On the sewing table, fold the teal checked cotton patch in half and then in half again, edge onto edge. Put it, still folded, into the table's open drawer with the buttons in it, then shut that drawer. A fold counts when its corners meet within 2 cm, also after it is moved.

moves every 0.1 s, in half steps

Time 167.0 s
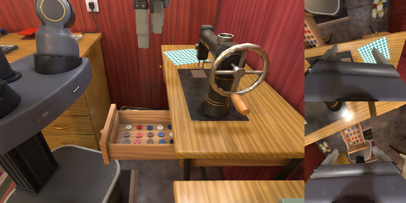C535 R498533356500600500473500404110e429455325 L504551459500600500527500596110e437454450

R498502499 L498500499
L508506506500506500500
L523516517500516500494
L540528532500526500500
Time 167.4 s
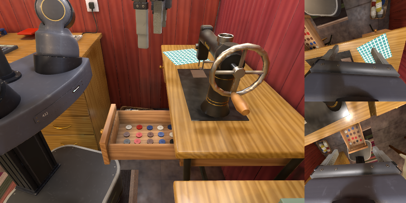C535 R498533356500600500473500404110e429455325 L508553462500600500534500594104e440455451

L554536545500536500496
L564542553500542498500
L568544556501546498496
L567544556502546500500
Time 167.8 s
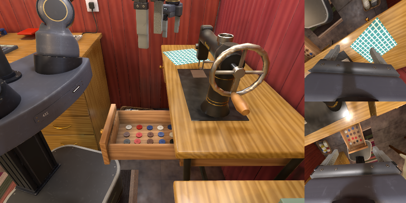C535 R498533356500600500473500404110e429455325 L522562474500600500562500578096e454464456

L568544556502546500495
L568546556501548498500
L566546554501548498500
L559554544500546498500
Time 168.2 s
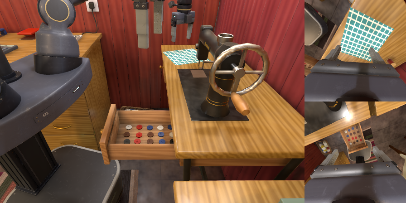C535 R498533356500600500473500404110e429455325 L535571485500600500583500555091e468479463

L548564530500542498500
L533560517501534498500
L518548506502524500500
L508528498502514500500
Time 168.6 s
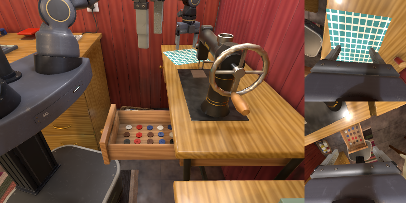C535 R498533356500600500473500404110e429455325 L543583489500600500595501532091e476493466

hold
hold
hold
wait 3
L496500499
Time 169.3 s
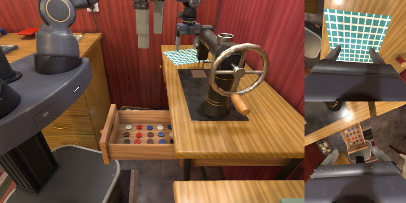C535 R498533356500600500473500404110e429455325 L544585489500600500595500530091e476494466

hold
hold
L498502499
L500512498
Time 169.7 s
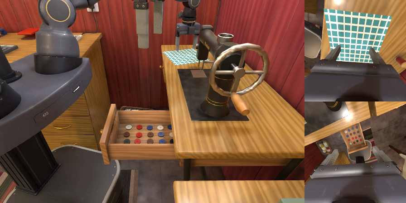C535 R498533356500600500473500404110e429455325 L544585489500600500595500530091e476494466

L500524498
L500530498
L500530498
L500528498
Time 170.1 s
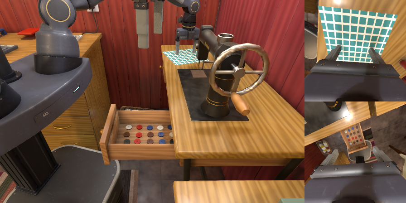C535 R498533356500600500473500404110e429455325 L544592489500600500595500530091e478497466

L498526500
L498516500
L495508497
L489504490500504500497
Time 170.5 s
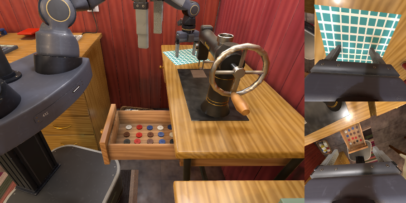C535 R498533356500600500473500404110e429455325 L544594489500600500596500530091e478499467

L484504483500508500500
L478504474500514500500
L472504468500518500496
R498500499 L471504464500518500509
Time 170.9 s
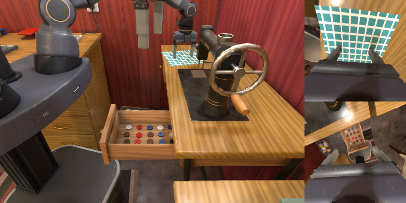C535 R498533356500600500473500404110e429455325 L540594485500600501598500521086e476494466

L471504464500518500500
L471504464498518500500
L471504466498518500500
L472504468500516500500
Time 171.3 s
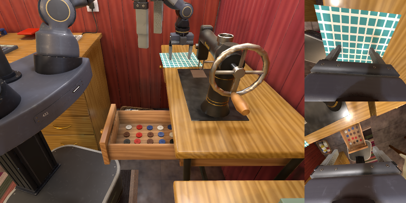C535 R498533356500600500473500404110e429455325 L534594477500600500600500506090e473489466

L474504469500514500500
L483504481500508500500
L492504492500504500500
hold
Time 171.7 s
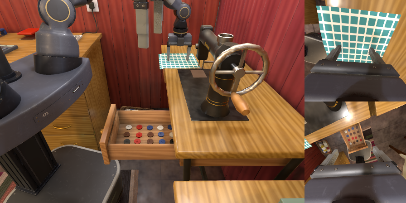C535 R498533356500600500473500404110e429455325 L532594474500600501600500501090e472486465

hold
hold
L489482498500500500490
L483462498499500496490
L473458498499500478470
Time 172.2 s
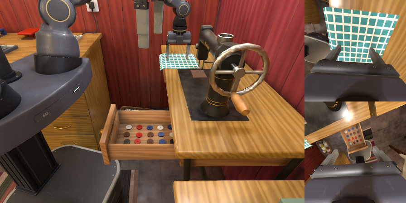C535 R498533356500600500473500404110e429455325 L530590474501600500600499501090e469483465

L460468497501500459500
L452482497501500442500
L450492495499500434500
L452494497498500439500
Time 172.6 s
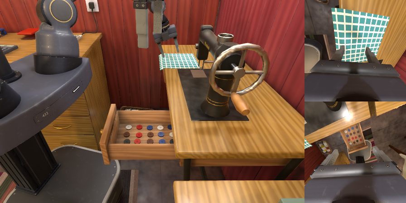C535 R498533356500600500473500404110e429455325 L522586473533594500594467500066e451470468

L458494497501500444500
L461494499502500446500e425524558
R498502499 L456494498501500440500e428546568
L452500495499500433500e430580586
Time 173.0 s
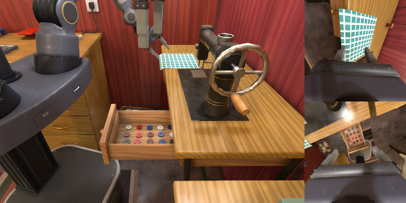C535 R498533356500600500473500404110e429455325 L513584473569573501573431500060e434475481

L450518497500500428500
L452534499500500428500
L465544500499500434500
L485542497499500445500
